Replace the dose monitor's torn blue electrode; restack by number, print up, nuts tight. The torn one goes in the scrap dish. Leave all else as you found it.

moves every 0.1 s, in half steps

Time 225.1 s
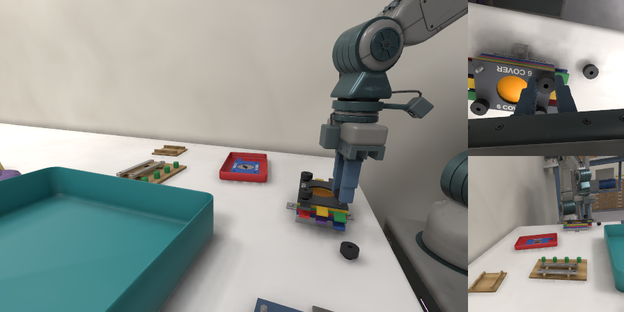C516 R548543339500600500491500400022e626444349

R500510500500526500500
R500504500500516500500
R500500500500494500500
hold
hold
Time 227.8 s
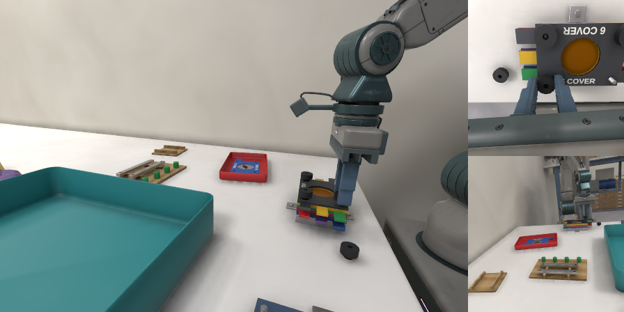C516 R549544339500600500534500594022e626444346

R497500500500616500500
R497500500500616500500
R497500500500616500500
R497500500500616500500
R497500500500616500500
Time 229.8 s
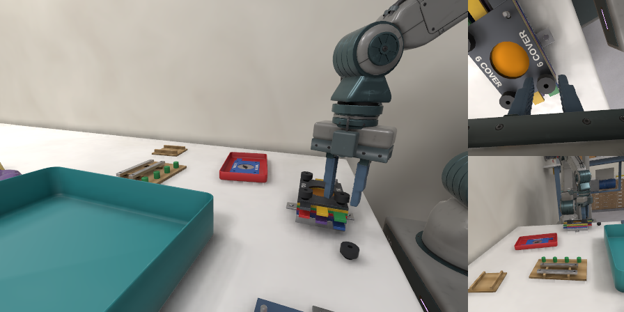C516 R548544339500600500582500442032e626444344

R500500500500386500500
R500500500500386500500
R500500500500386500500
R500500500500384500500
R499500502498384499500
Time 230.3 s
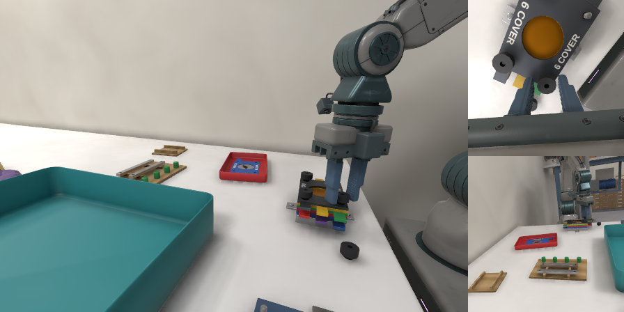C516 R548544338499600500593500536032e626444345

R500500500498386499500
R500500500500386500500
R500500500499386502500
R500500500499386502500
R500500500500386500500
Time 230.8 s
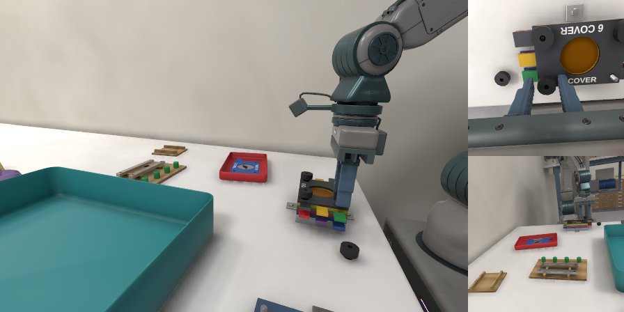C516 R548544339500600499521501598032e625444346

R500500500500384500500
R500500500500384500500
R499500502500386500500
R500500500500386500500
R500500500500386500500
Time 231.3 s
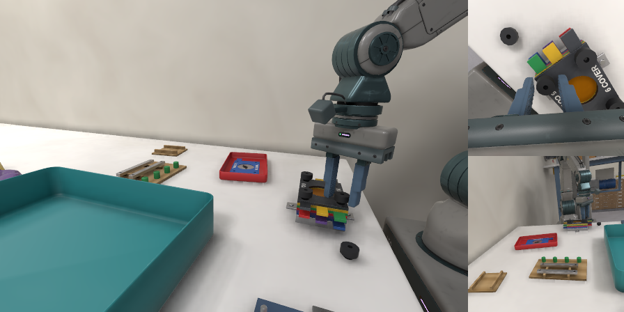C516 R548544339500600500429500571032e625444347

R500500500499384502500
R502500501499386502500
R502500501500386500500
R500500500500386500500
R500500500500384500500
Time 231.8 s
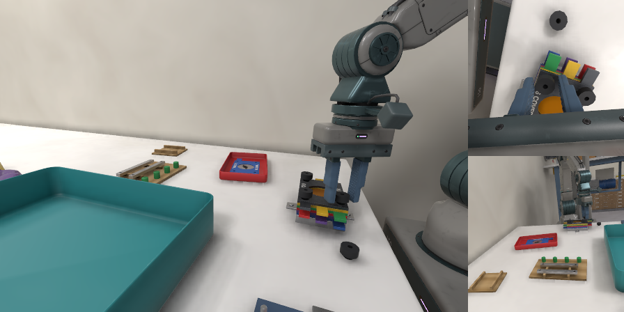C516 R548544339500600500402500480032e625444348

R500500500500384500500
R500500500500386500500
R500500500499390502500
R500500500499404502500
R500500500500428500484
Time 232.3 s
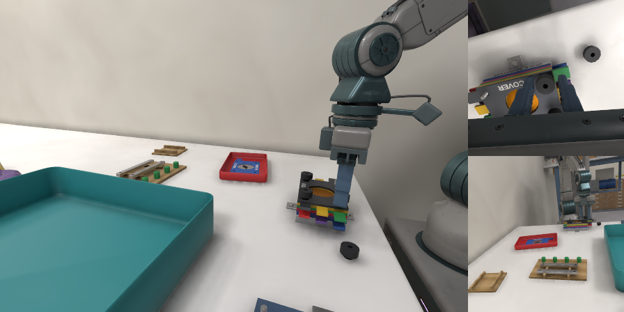C516 R548544339499600499459499409032e625444349

R500500500500482500500
R498500499500536500500
R498500499500580500500
R498500499500602500500
R498500499500614500500
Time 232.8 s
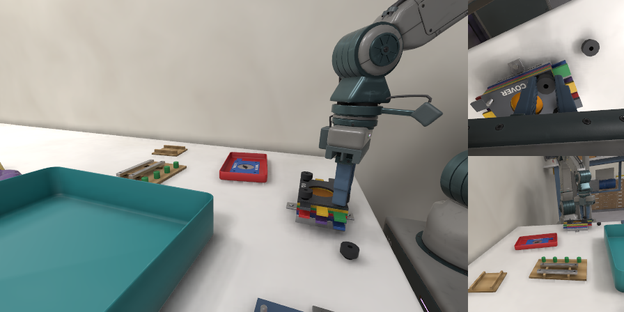C516 R548544339500600500434500425022e625444348

R498500499500616500500
R498500499500616500500
R498500499500616500500
R498500499501618498500
R498500499501618498500
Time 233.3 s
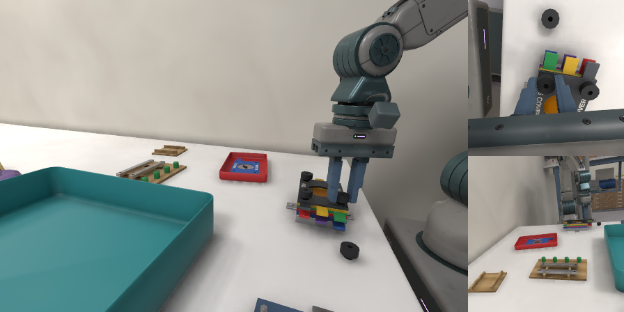C516 R548544339499600500401499515022e626444348

R498500499501616498500
R498500499500616500500
R498500499500616500500
R497500497500618500500
R497500497500616500500
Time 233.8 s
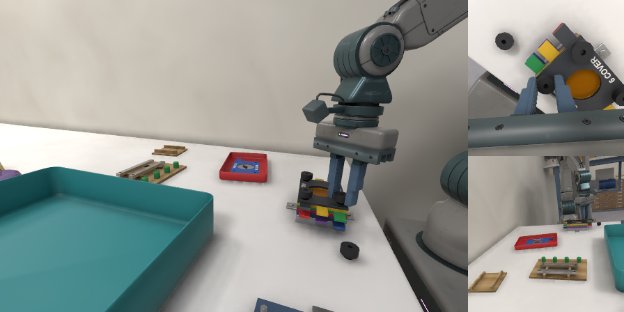C516 R549544339499600500458500591022e626444347

R496500499500616500500
R497500500500616500500
R497500500500618500500
R497500500500618500500
R497500500500616500500
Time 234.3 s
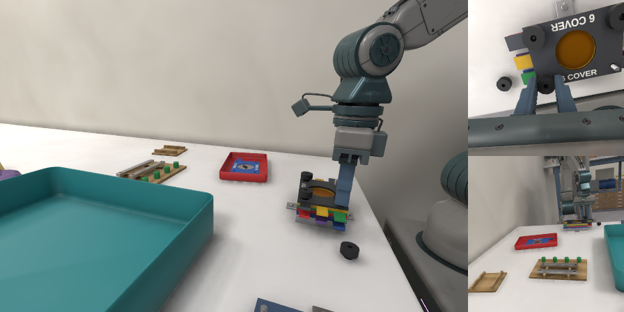C516 R548544339500600500553500585022e626444346

R497500500500616500500
R497500500500616500500
R497500500500618500500
R497500500500616500500
R497500500500616500500
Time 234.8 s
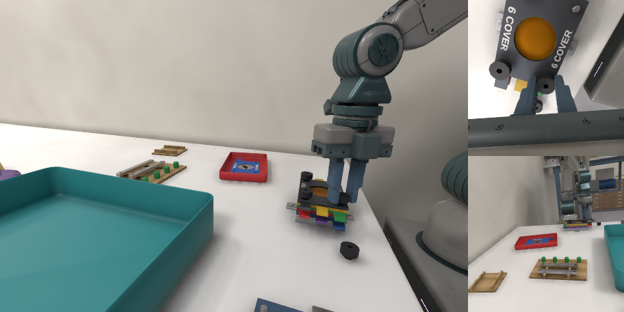C516 R548544338500600499599500512022e626444345

R497500500501616498500
R499500502501618498500
R499500502501614498500
R499500502500598500500
R499500502500576500500
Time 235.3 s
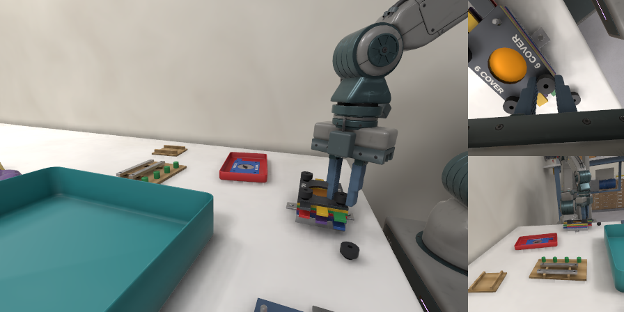C516 R548544339499600500560500420022e626444345

R500500500500544500500
R500500500500518500500
hold
hold
R500500500500476500510
